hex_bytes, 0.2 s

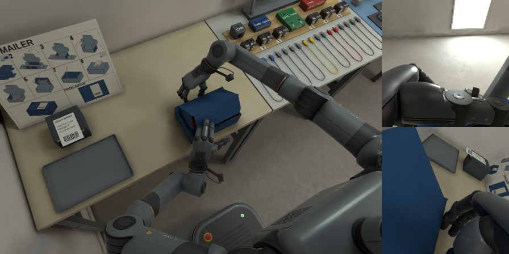R 69 867 540, 2 100 -9, -94 -1 -35, 42, tips 17 17 124, 26 76 125, 6 76 125, -13 40 66. L 122 799 384, 17 6 98, 4 100 -7, 43, tips 92 7 97, 24 -48 123, 6 -57 126, -14 -43 56. Base. Camera 1791, 6 90 42, 100 -7 0

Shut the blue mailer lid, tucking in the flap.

8008008008008008009318008008008008008008008008008008008007EC84A81976F7CC7909BB8547DF796800800800800800800800800800800800800
